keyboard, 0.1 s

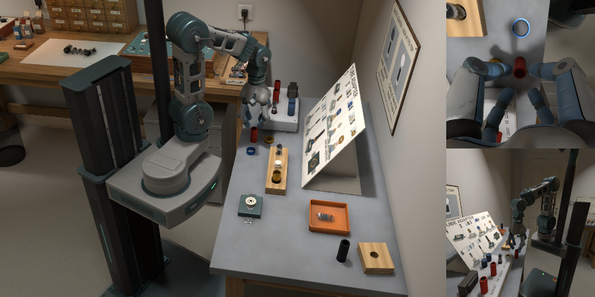R 109 846 1254, 0 100 0, -58 0 82, 42, tips 0 -31 158, 30 0 158, 0 30 157, -30 0 158. Base. Camera 942, 0 61 79, 100 1 0

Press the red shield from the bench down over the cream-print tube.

> f10 x7 thumb 0 4 -2 index -6 0 -3 middle 0 -7 -3 ring 6 0 -3
